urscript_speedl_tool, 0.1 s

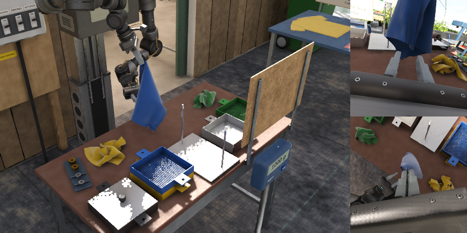R -141 673 1448, 42 91 1, 2 0 -100, 2. L -159 927 1537, 41 4 -91, -91 1 -41, 34. Base. Camera 1049, 0 55 83, 100 -1 0

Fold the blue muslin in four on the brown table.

speedl(in_tool([0.000, 0.000, 0.000, 0.00, 0.00, 0.00]), a=5) # right
rq_move(255) # right
speedl(in_tool([0.000, 0.000, 0.000, 0.00, 0.00, 0.00]), a=5) # left
rq_move(175) # left
set_base([0.000, 0.000, 0.00])
